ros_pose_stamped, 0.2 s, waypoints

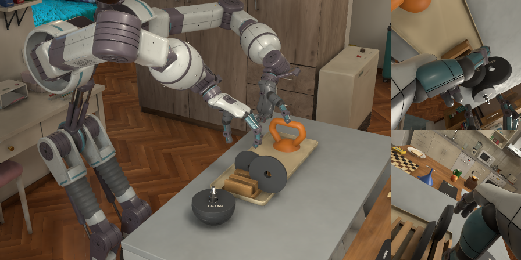R 638 26 187, 19 0 -98, 98 -8 19, 89, tips 21 5 153, 33 113 155, 9 116 154. L 605 179 206, 1 -100 0, 0 0 100, 0, tips 123 -79 91, 30 -60 149, 7 -61 148. Base. Camera 1369 -1359 1004, -49 75 -45, 84 54 -3
right_pose: {position: {x: 0.6378, y: 0.0257, z: 0.1868}, orientation: {x: 0.732, y: 0.675, z: 0.070, w: 0.065}}
right_gripper: {position: 0.0893}
right_thumb: {thumb_x: 0.0211, thumb_y: 0.0050, thumb_z: 0.1535}
right_index: {index_x: 0.0333, index_y: 0.1134, index_z: 0.1549}
right_middle: {middle_x: 0.0087, middle_y: 0.1160, middle_z: 0.1545}
left_pose: {position: {x: 0.6055, y: 0.1786, z: 0.2056}, orientation: {x: 0.708, y: 0.004, z: 0.001, w: 0.706}}
left_gripper: {position: 0.0000}
left_thumb: {thumb_x: 0.1235, thumb_y: -0.0790, thumb_z: 0.0910}
left_index: {index_x: 0.0298, index_y: -0.0599, index_z: 0.1495}
left_middle: {middle_x: 0.0067, middle_y: -0.0608, middle_z: 0.1479}
base: {forward: 0.0000, left: 0.0000, turn_left: 0.000}

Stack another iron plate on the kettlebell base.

right_pose: {position: {x: 0.6496, y: 0.0263, z: 0.1897}, orientation: {x: 0.786, y: 0.612, z: 0.066, w: 0.061}}
right_gripper: {position: 0.0708}
right_thumb: {thumb_x: 0.0211, thumb_y: 0.0160, thumb_z: 0.1535}
right_index: {index_x: 0.0333, index_y: 0.1034, index_z: 0.1549}
right_middle: {middle_x: 0.0087, middle_y: 0.1050, middle_z: 0.1545}
left_pose: {position: {x: 0.6063, y: 0.1786, z: 0.2056}, orientation: {x: 0.708, y: 0.004, z: 0.001, w: 0.706}}
left_thumb: {thumb_x: 0.1235, thumb_y: -0.0791, thumb_z: 0.0909}
left_index: {index_x: 0.0298, index_y: -0.0597, index_z: 0.1494}
base: {forward: 0.0001, left: 0.0000, turn_left: 0.000}
